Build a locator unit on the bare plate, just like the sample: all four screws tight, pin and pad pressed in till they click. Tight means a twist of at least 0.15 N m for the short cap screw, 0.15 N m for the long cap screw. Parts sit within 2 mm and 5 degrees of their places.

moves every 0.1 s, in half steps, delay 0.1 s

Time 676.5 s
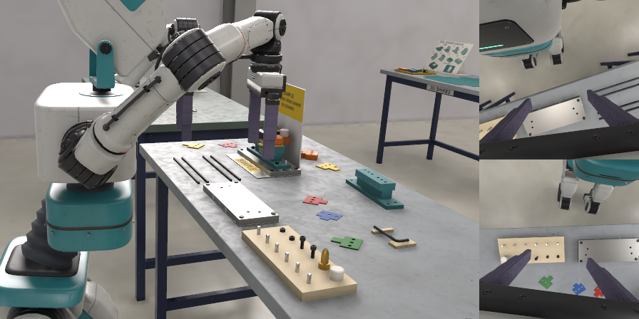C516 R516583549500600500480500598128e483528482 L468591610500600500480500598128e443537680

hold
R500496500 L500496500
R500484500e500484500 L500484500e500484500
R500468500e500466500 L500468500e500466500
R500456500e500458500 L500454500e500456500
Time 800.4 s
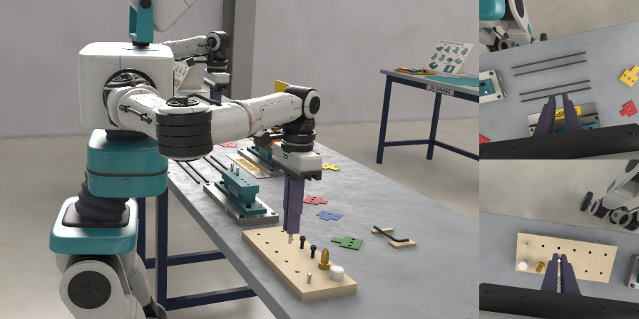C516 R531615522501600499463501593006e487551463 L485603692500600500468500595017e421554726

R467482616
R467482616
R467480616e573472576
R467480616e569470586
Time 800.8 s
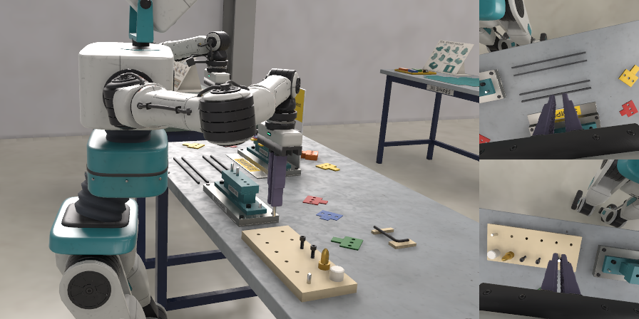C516 R524611547500600499463501593006e505546478 L485603692500600500468500595017e421554726

R467482616e564472594
R467482616
R467480616
R468482614
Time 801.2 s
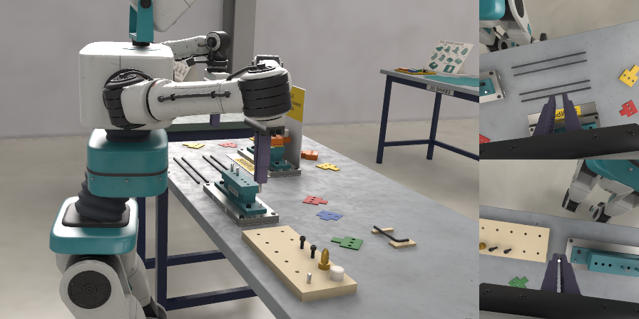C516 R516606573500600499463501593006e518540502 L485603692500600500468500595017e421554726

R469486610e525478611
R472492598
R476502583
R485520554
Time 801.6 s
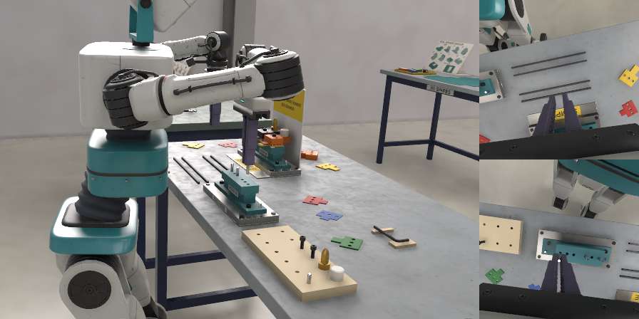C516 R509604596500600499463501593006e522536525 L485603692500600500468500595017e421554726

R493530527
R498522510
hold
hold
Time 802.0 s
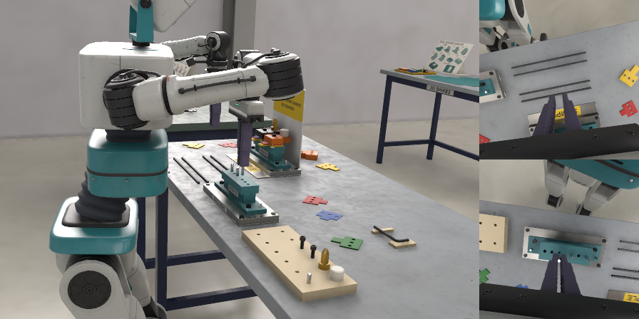C516 R508609602500600500463500593006e523539529 L485603692500600500468500595017e421554726

hold
R500508500
R500514500
R500516500
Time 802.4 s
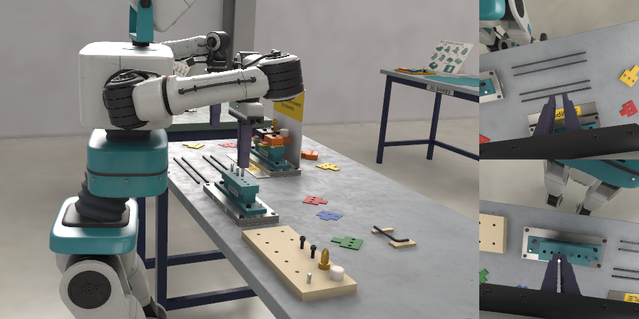C516 R508610602500600500463500593006e523540529 L485603692500600500468500595017e421554726

R502514501
R500508500
hold
hold
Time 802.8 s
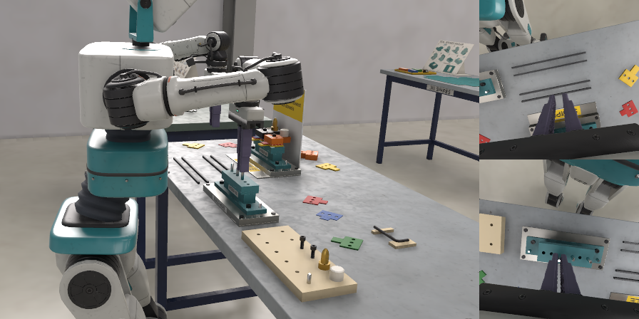C516 R508612602500600500463500593006e523541529 L485603692500600500468500595017e421554726

R500512500
R500524500500500500510
R500518500
hold
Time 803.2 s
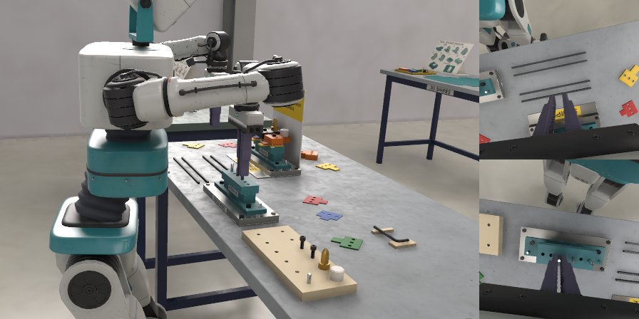C516 R508615602500600500463500593006e524542529 L485603692500600500468500595017e421554726

hold
hold
hold
R500494500500500500507
R501468496500502500500
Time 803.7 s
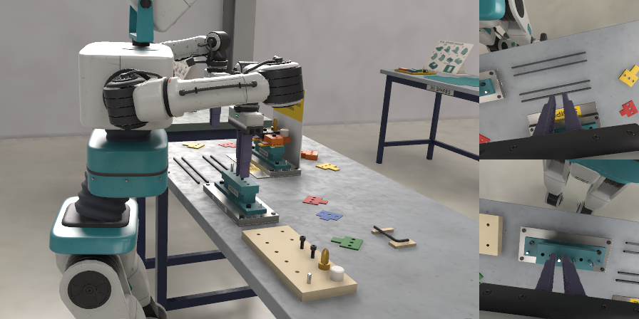C516 R508615602500600500463500593023e524542529 L485603692500600500468500595017e421554726

R506446485500504500500
R517458446500510500500
R529482406500518500500e487490398
R535502385500526500500e477500379
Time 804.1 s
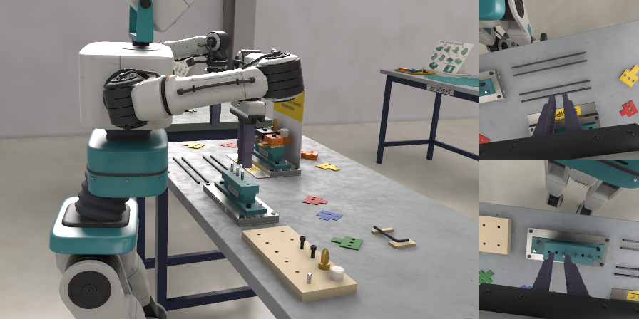C516 R511607594500600500468500595023e521538516 L485603693500600500468500595017e421554726

R534512382500528500500
R533516384497530501500
R535518385497534501500
R538518384498536499500
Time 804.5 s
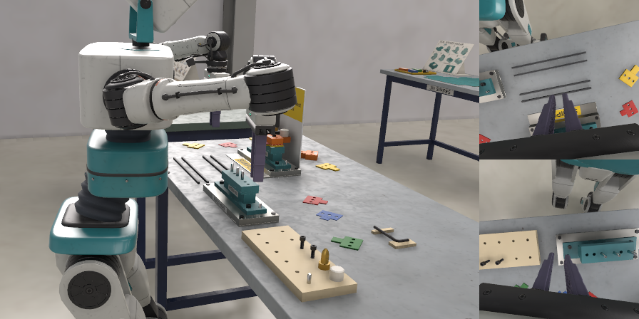C516 R518609568500600501491499600023e512543489 L485603692500600500468500595017e421554726

R536518383498538499500e433518404
R533518384497538501500e430518416
R533518384497538501500e425520423
R536518383498538499500
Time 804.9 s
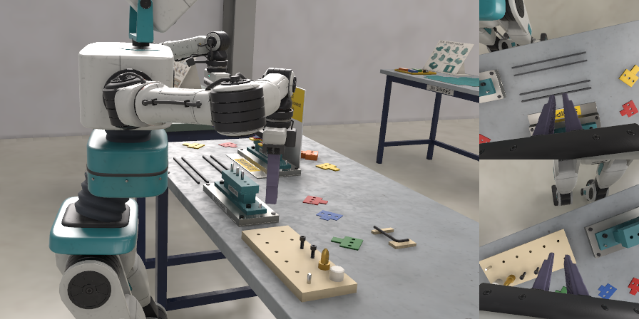C516 R526613542500600501520499598023e496547469 L485603692500600500468500595017e421554726

R537516386498536499500
R535518385498534499500
R535518385498532499500
R534520387498528499500
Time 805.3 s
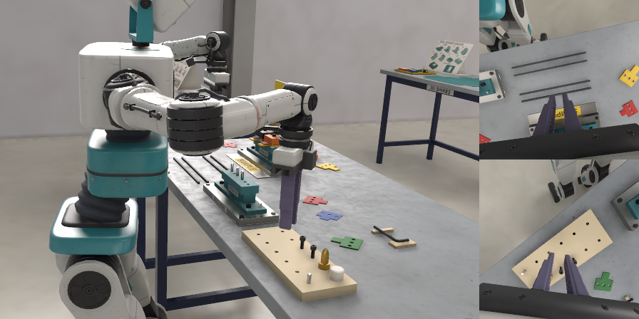C516 R534617516500600501546499589023e481552459 L485603692500600500468500595017e421554726

R533524395498524499500
R528534414498520499500
R520544439498514499500
R510546470
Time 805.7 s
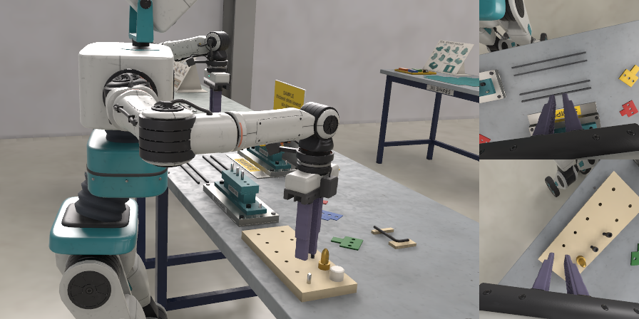C516 R540624494500600501561500579023e474555457 L485603692500600500468500595017e421554726

R504542491498502499476
R500524500
hold
R500500500
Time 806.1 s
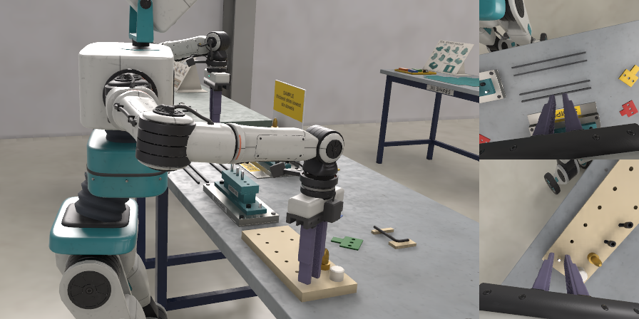C516 R541631492500600500562500578023e475556457 L485603692500600500468500595017e421554726

hold
hold
hold
hold
R499468502
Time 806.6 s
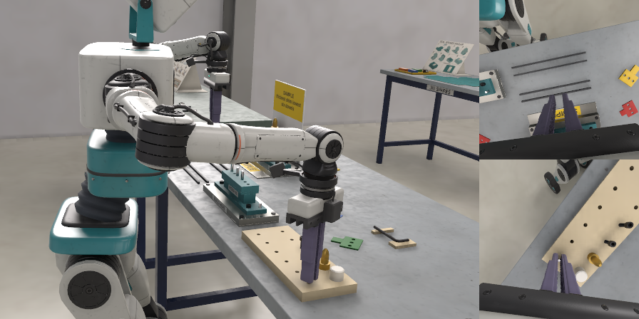C516 R541631492500600500562500578007e475556457 L485603692500600500468500595017e421554726

R499436508500498500500
R487432542500490500500
R476444583502480501500e522482511
R470460607500472500500e536480517
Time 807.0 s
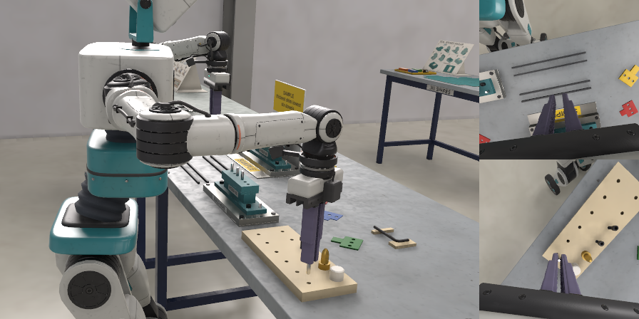C516 R539619498501600500558500582007e476553458 L485603692500600500468500595017e421554726

R467474616499468502500e551480524
R466480618501466503500e558480532
R466480618502464501500
R466480618502460501500
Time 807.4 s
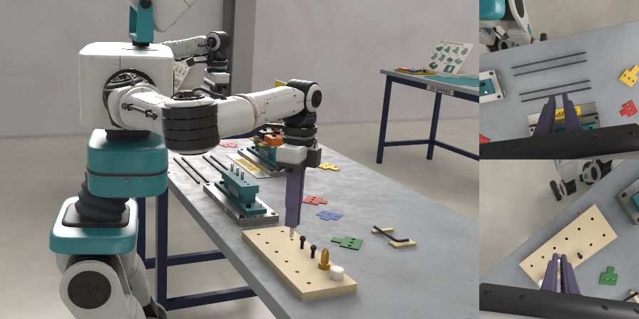C516 R532613524500600499536501593007e489548465 L485603692500600500468500595017e421554726

R466482618502458501500
R466482618502458501500e571474569
R466482618502458501500e570470579
R466480618502460501500e567472591
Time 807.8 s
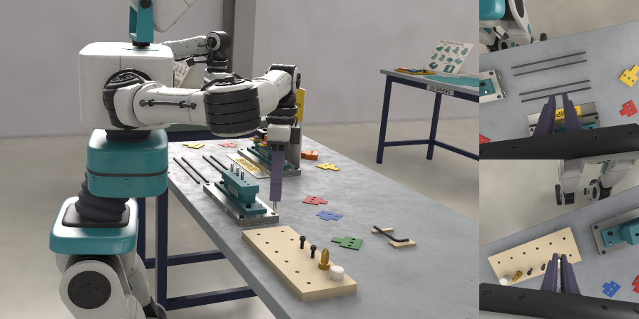C516 R525609547500600499508501600007e502544476 L485603692500600500468500595017e421554726

R466480618502462501500e561478600
R467482616502466501500e552480607
R468484612502470501500e541480607
R471492600502474501500e530486598
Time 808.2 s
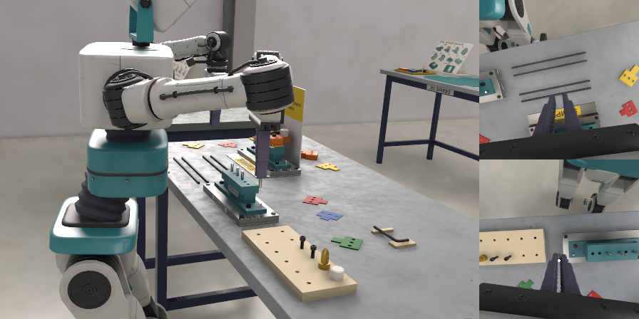C516 R517604576500600499476501597007e518537505 L485603692500600500468500595017e421554726

R475502585502480501500
R484520556503488499500
R493532529503494499500
R498522510
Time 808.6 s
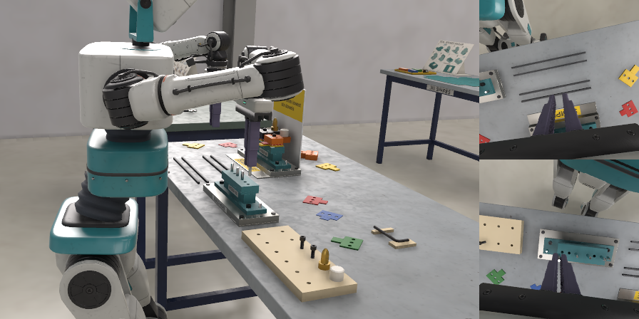C516 R512607592500600499463501593007e522538519 L485603692500600500468500595017e421554726

hold
hold
hold
hold
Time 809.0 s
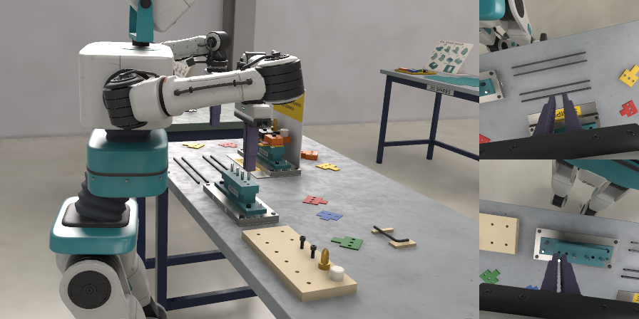C516 R512608593500600500463500593007e522539518 L485603692500600500468500595017e421554726

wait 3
R501508498
R501516498
R500518500
R499514502
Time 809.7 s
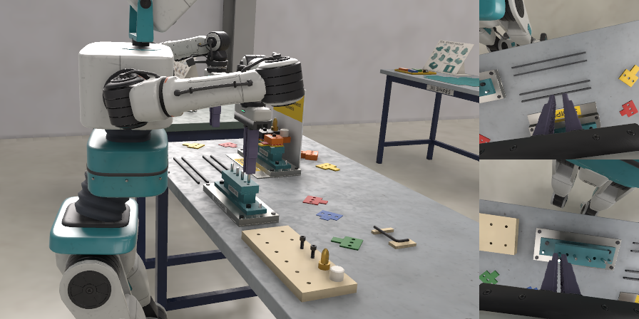C516 R512611593500600500463500593007e522540518 L485603692500600500468500595017e421554726

R497508501
hold
hold
hold
R502512501 L491508529500494500540
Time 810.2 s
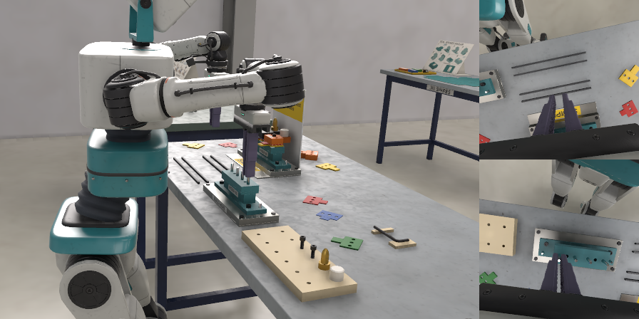C516 R512612593500600500463500593007e522541518 L485603692500600500468500595017e421554726

R503522499500500500510 L480516561500486500540
R500516500 L470524585500474500540
L467528599500466500540e436532483
L464530606500460500540
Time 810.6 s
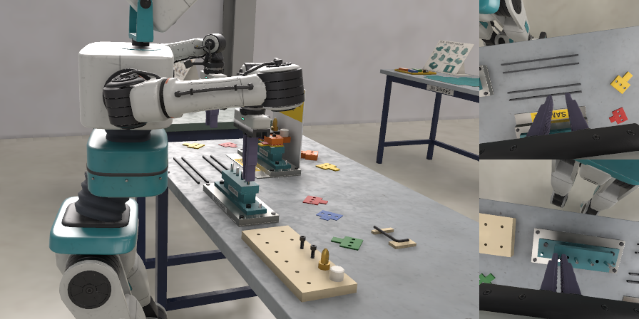C516 R512615593500600500463500593017e523542519 L481607707500600500454500589051e408560723

R501496498 L463530610502454501540
R502470490 L463530610502452501540
R502444473 L465530611502452501527
R505450433 L465532609502454501500e481506493
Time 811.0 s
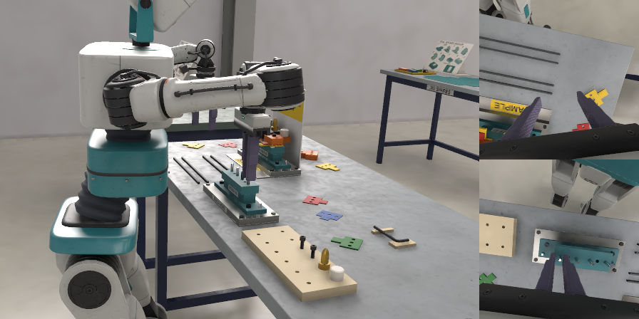C516 R512611591500600500463500593017e522539515 L473614731500600499426501568097e400562720

R511470392e466490390 L466532603503458499500e491508496
R514484372e452500371 L471534590504468500500e498504499
R514492368e439514372 L477536573504476501500e504500500
R511496369e427520381 L485540548502484501500
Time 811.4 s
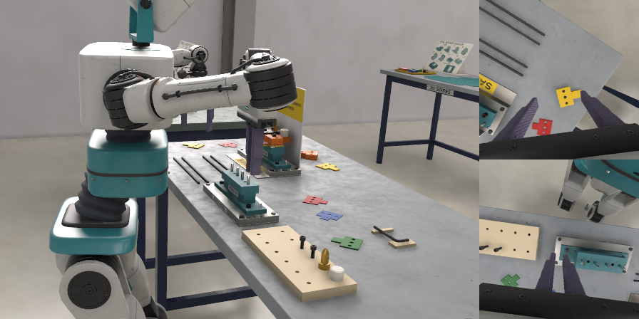C516 R514604568501600501463499593017e511540488 L465622753500600499410500544098e399563720

R512496373 L495538524503492499500
R510498383 L499524508
R508498398
R508498419
